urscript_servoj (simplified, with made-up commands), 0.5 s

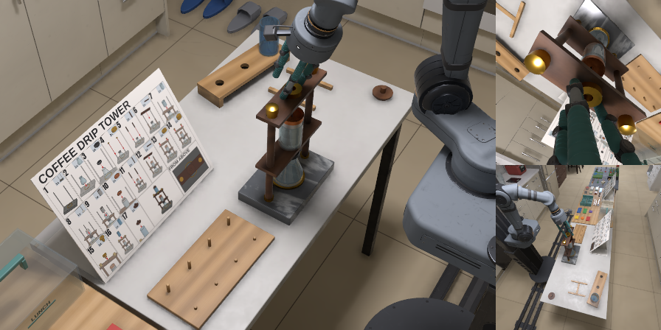R joints 25 -57 -5 120 -32 58 123, 504 43 333, 34 -4 -94, -93 14 -35, 48. Torso joints 771. Base. Camera -72 1065 1369, 37 -56 -74, -83 -55 0
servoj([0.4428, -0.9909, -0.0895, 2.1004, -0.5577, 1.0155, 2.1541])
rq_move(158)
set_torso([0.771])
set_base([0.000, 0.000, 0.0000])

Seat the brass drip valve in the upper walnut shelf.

servoj([0.4487, -0.9904, -0.0877, 2.0993, -0.5442, 1.0114, 2.1427])
rq_move(134)
